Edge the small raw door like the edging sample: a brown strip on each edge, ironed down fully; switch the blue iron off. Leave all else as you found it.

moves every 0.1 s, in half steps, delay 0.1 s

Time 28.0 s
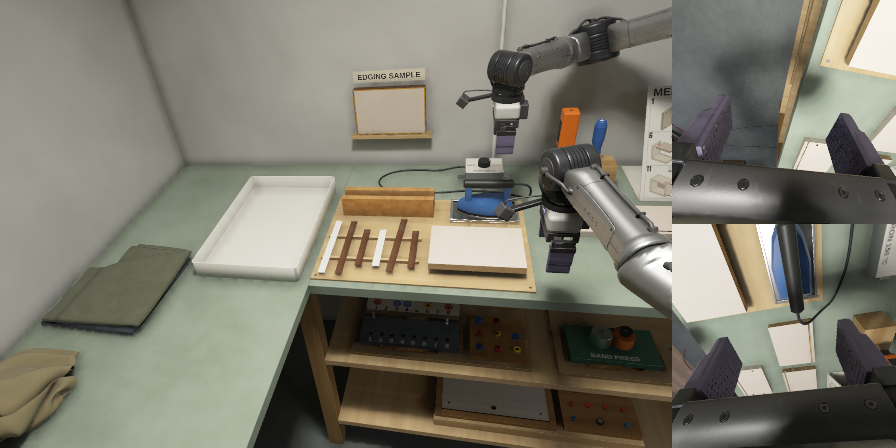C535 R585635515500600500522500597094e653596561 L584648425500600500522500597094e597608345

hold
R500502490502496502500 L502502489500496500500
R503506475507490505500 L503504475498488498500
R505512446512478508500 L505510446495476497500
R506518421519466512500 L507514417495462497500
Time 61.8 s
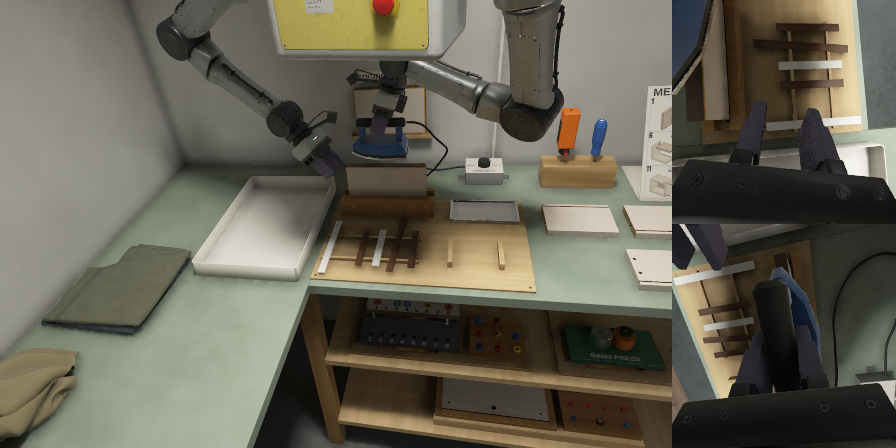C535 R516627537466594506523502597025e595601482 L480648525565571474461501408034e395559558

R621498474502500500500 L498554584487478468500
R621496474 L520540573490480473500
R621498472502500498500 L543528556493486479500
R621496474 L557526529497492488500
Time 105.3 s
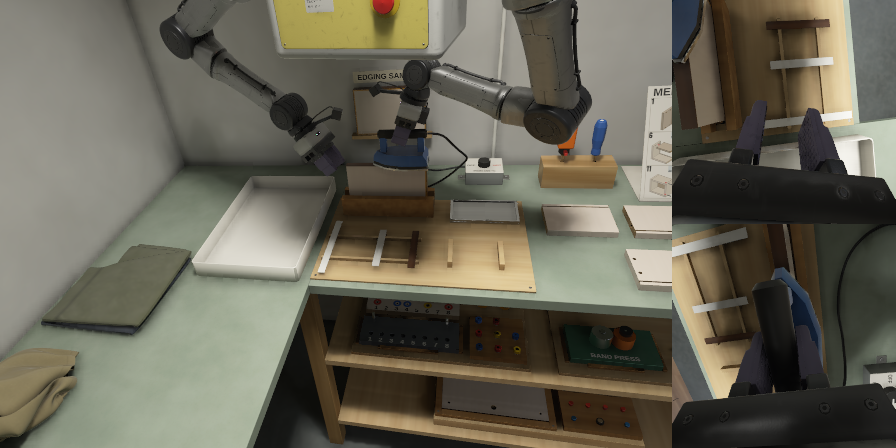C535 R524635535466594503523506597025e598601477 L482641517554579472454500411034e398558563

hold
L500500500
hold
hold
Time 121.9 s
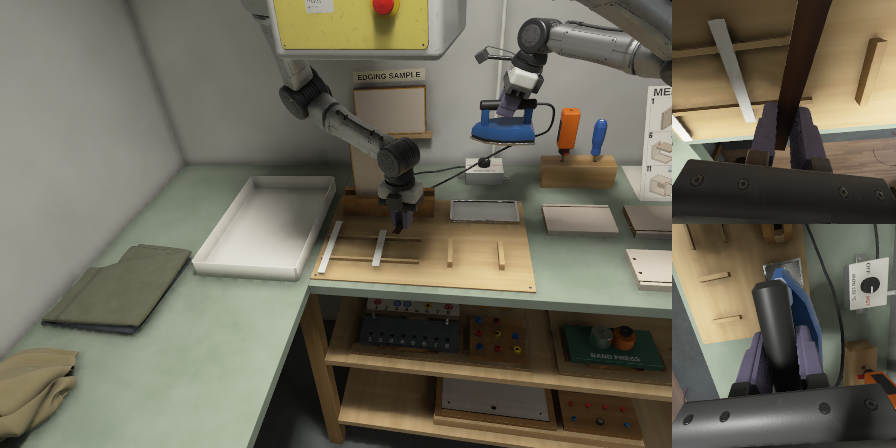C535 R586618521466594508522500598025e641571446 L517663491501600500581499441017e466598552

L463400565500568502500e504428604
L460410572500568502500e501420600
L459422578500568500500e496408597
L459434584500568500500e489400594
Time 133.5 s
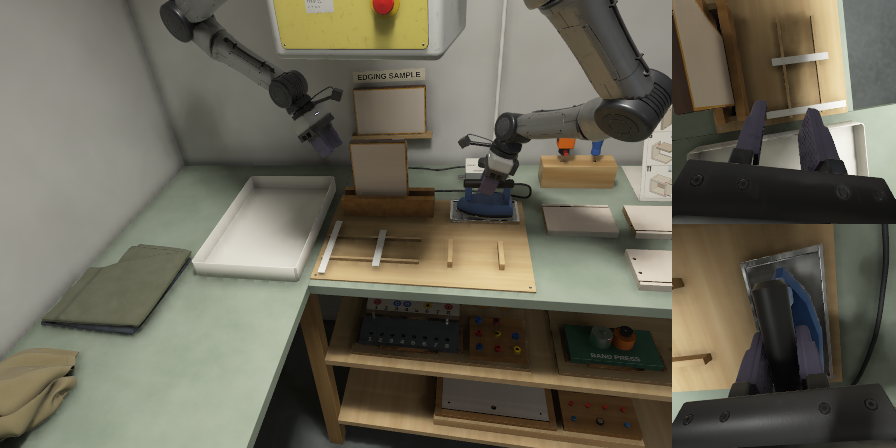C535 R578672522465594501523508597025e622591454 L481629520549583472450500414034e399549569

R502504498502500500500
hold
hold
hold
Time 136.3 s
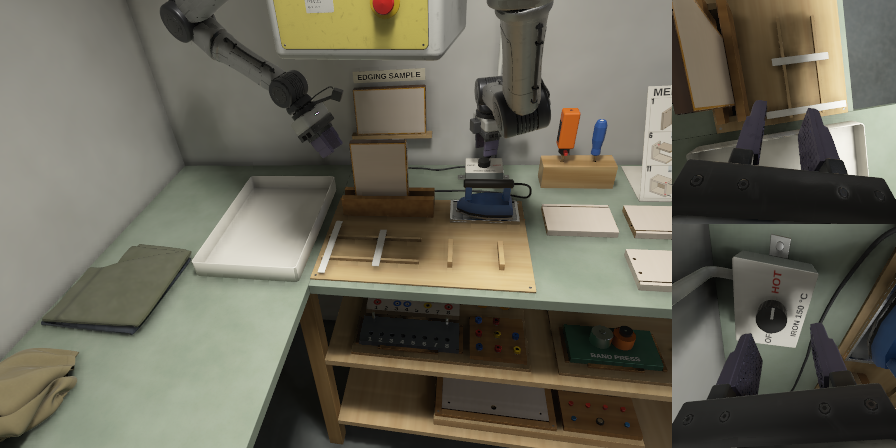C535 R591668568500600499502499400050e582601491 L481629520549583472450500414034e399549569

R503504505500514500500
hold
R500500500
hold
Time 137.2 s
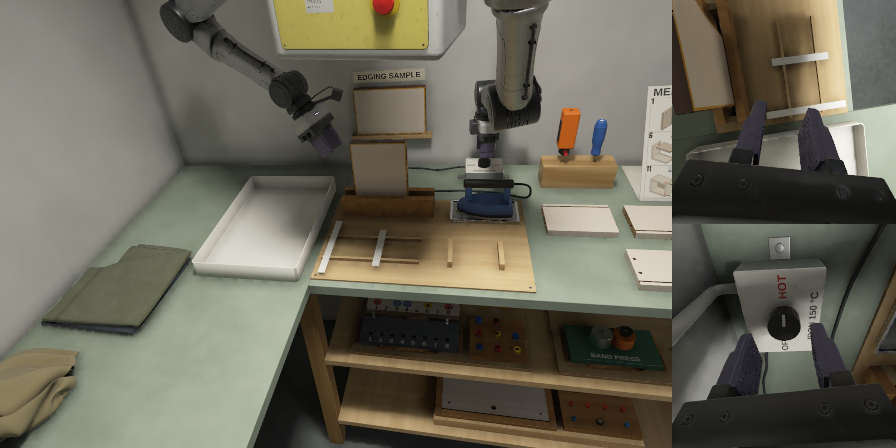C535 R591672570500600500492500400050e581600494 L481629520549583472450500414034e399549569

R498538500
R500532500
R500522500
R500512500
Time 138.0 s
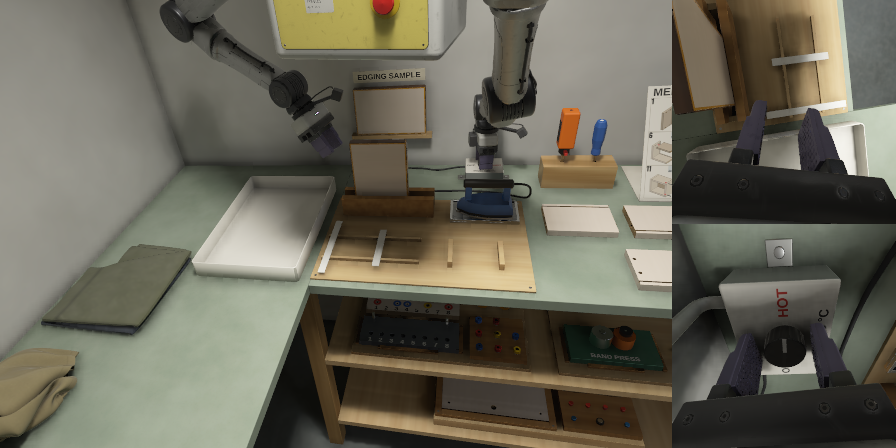C535 R591681570500600500492500400050e580598498 L481629520549583472450500414034e399549569

R500500500500500500460
R500500500500500500460
R500500500500500500460
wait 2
R500500500500500500460
R500498502502500500464
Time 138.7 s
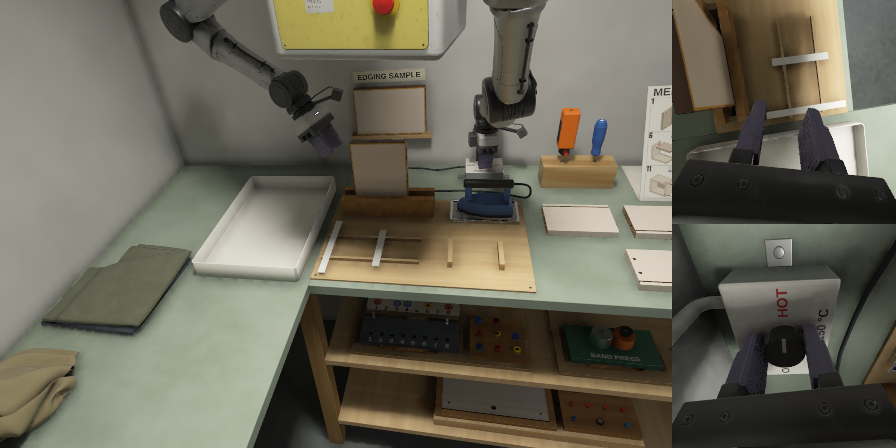C535 R591681570500600500492500400036e580599498 L481629519549583472450500414034e399549569

hold
R500500502500486498500
R500500502500462498500
R500498502500434500500
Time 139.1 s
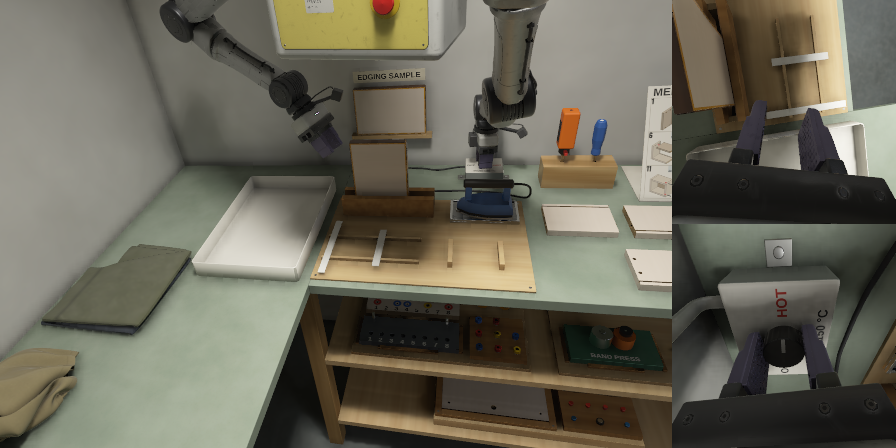C535 R591681570500600500498500400036e581598498 L481629519549583472450500414034e399549569

R500498502500410500500e528496498
R500498502500396500500
R500498502500392500500
R501498504500392500500
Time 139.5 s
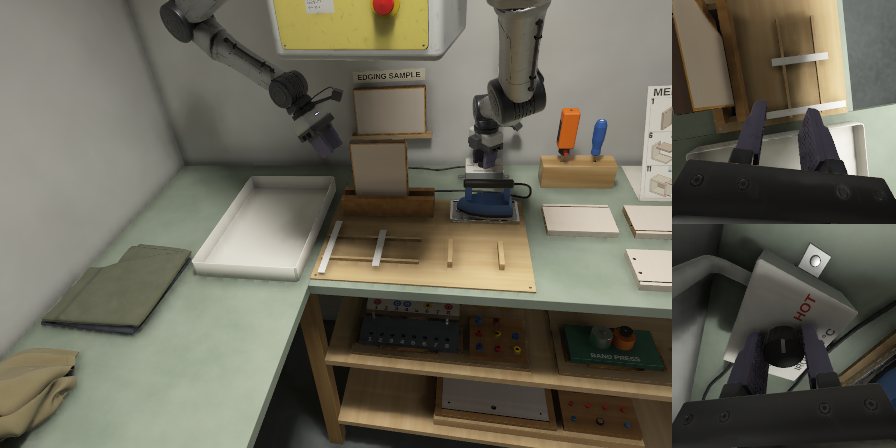C535 R591681570500600500559500419036e586598497 L481629519549583472450500414034e399549569

R501498504500392500500
R501498504500390500500
R501498504500390500500
R499498504500392500500
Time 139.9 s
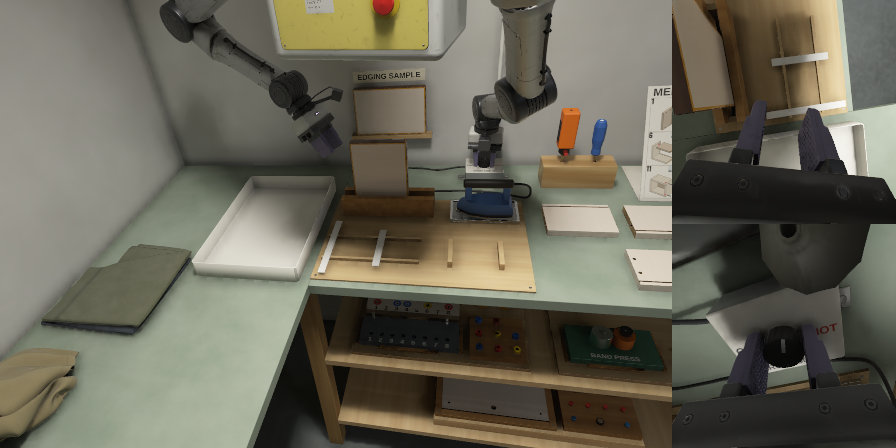C535 R591681570500600500599500483036e590596498 L481629519549583472450500414034e399549569

R499498504500392500500
R499498504500392500500
R499498504500392500500
R499498504500390500500
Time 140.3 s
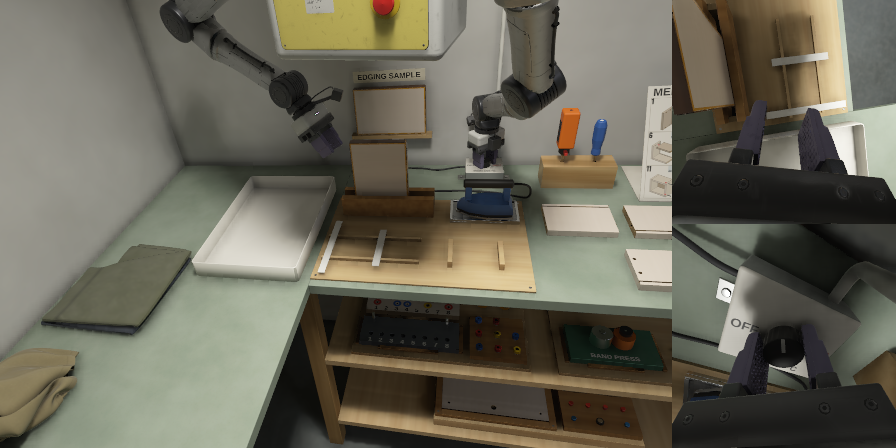C535 R591681570500600500582500557036e594594499 L481629519549583472450500414034e399549569

R497498503500390500500
R497498503500400500500
R497498503500418500500
R497498503500444500500
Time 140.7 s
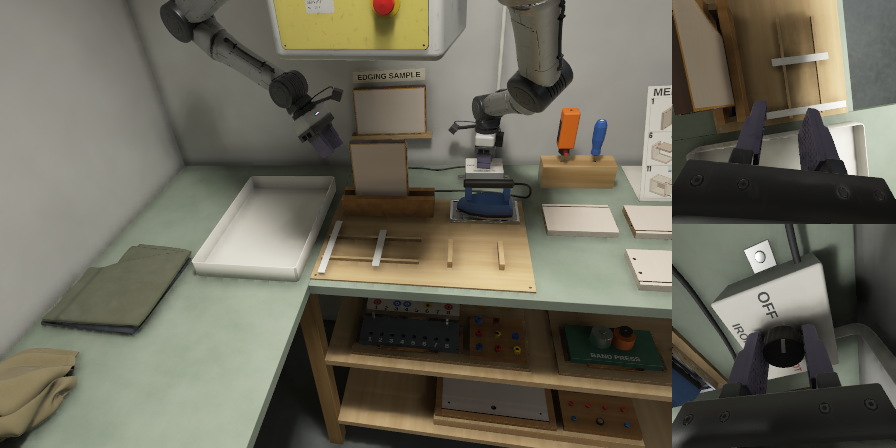C535 R592681570500600500523500597036e597592500 L481629519549583472450500414034e399549569

hold
R496498501500492500500
hold
R496498501500498500500
R496498501500498500514
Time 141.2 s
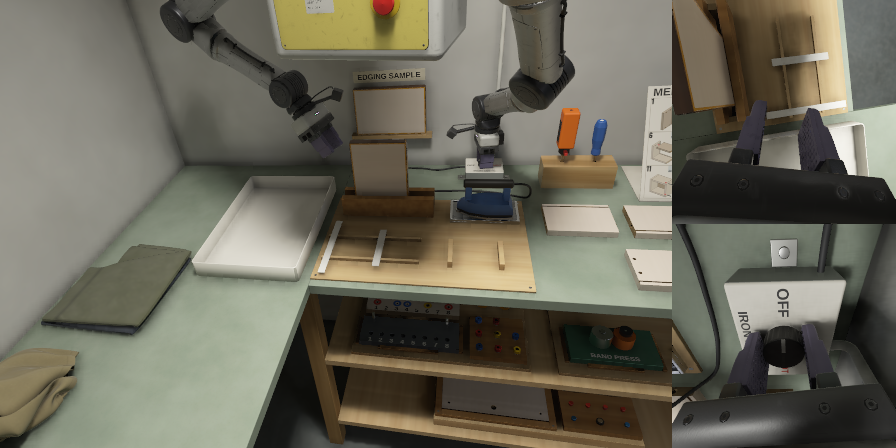C535 R592681570500600500506500600036e598592501 L481629519549583472450500414034e399549569

hold
hold
R498500500
hold
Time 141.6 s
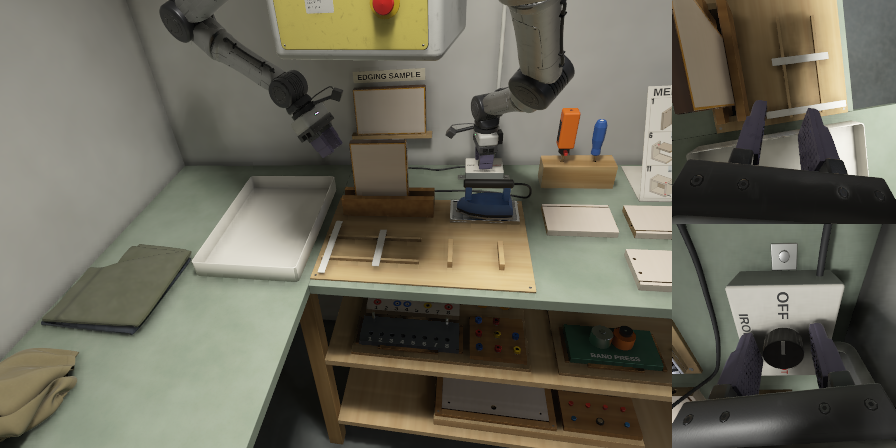C535 R591680570500600500506500600050e598592501 L481629520549583472450500414034e399549569

hold
R500492500e512494499
R500476500
R501452496
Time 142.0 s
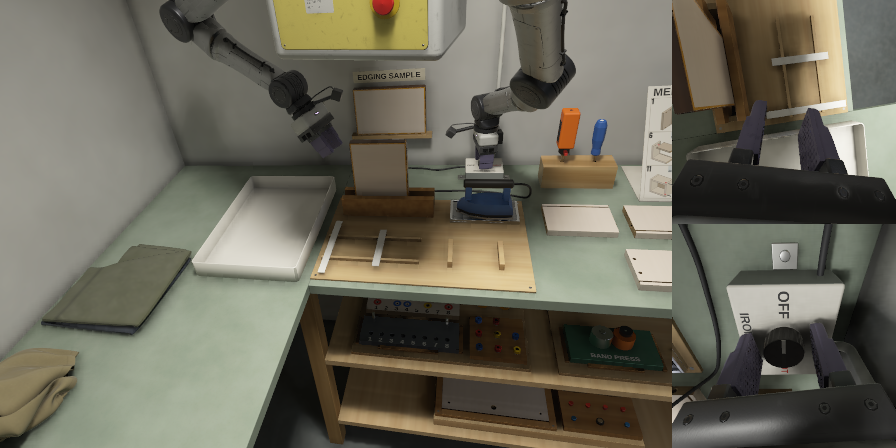C535 R591678570500600500505500600050e600591500 L481629519549583472450500414034e399549569

R497428486
R495422477
R495434475
R496458480
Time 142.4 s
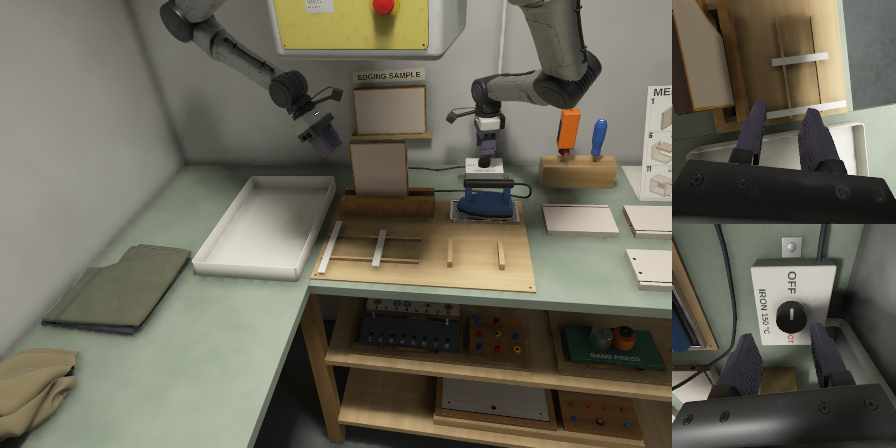C535 R590664567501600500505500600050e610590492 L481629519549583472450500414034e399549569

R496482491
hold
hold
hold
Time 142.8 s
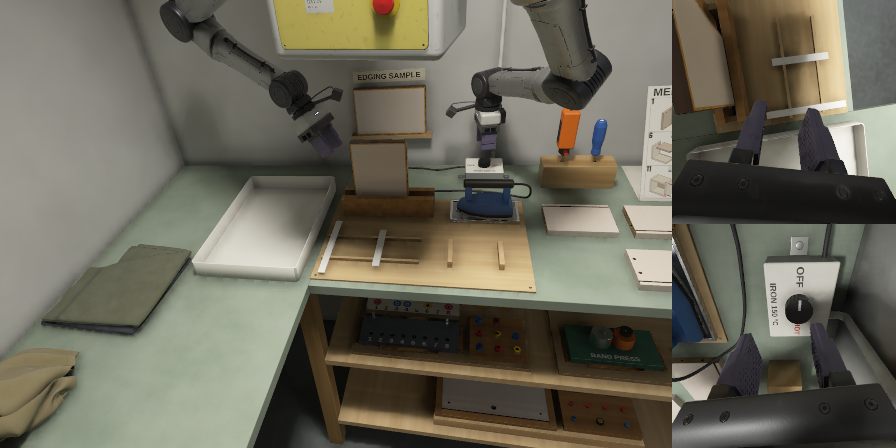C535 R590662565500600500505500600050e611590491 L481629520549583472450500414034e399549569

hold
hold
hold
hold
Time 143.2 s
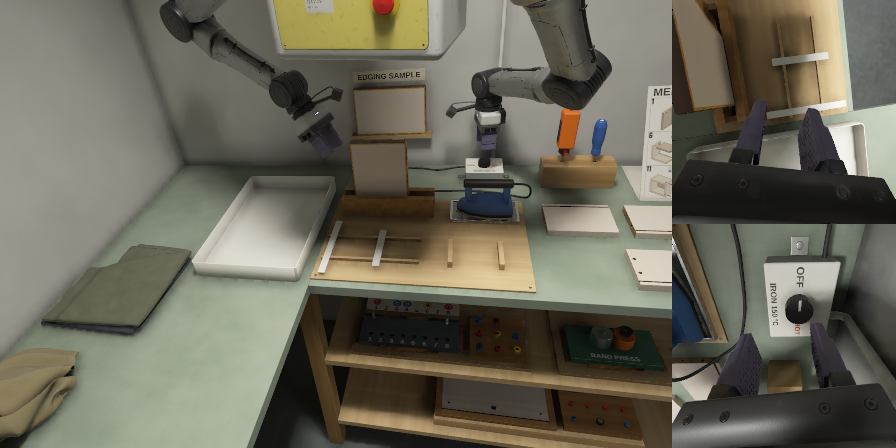C535 R590662565500600500506500600050e611590491 L481629520549583472450500414034e399549569

hold
hold
hold
hold
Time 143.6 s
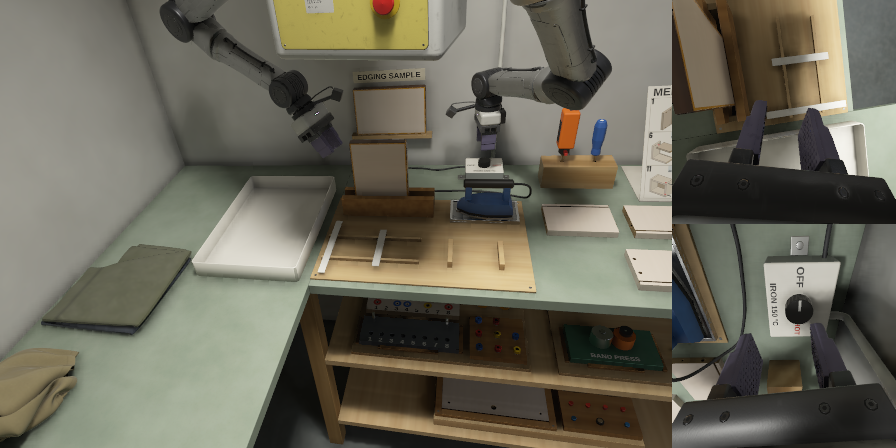C535 R590662565500600500506500600050e611590491 L481629519549583472450500414034e399549569

done
